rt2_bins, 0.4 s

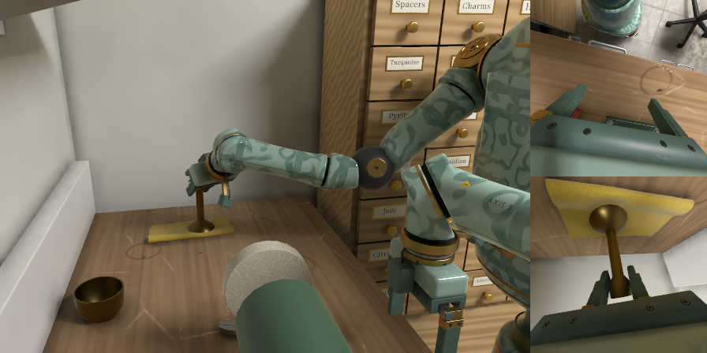R 635 -453 103, 34 -69 -64, 90 44 0, 32. L 377 125 85, 0 0 -100, 0 100 0, 110. Camera 683 572 484, -20 -92 -33, -98 21 0

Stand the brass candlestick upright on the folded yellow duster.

0 129 128 128 128 130 128 110 128 128 128 128 128 128 0
